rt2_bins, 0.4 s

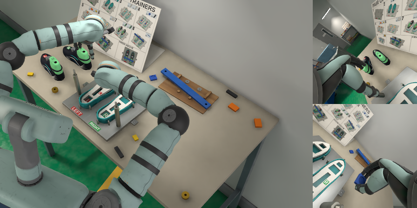R 567 -44 166, 0 -1 -100, 94 -33 0, 26, tips 13 19 105, 18 57 105, 3 58 105. L 648 196 212, 0 0 -100, -33 -94 0, 70, tips 13 2 105, 18 -81 106, 3 -81 106. Base. Camera -214 -514 1195, 58 27 -77, 43 -90 1

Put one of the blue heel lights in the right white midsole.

0 99 192 119 129 128 129 219 128 128 128 128 128 128 128 128 128 128 129 128 128 128 128 33 128 128 128 128 128 128 128 128 128 128 128 128
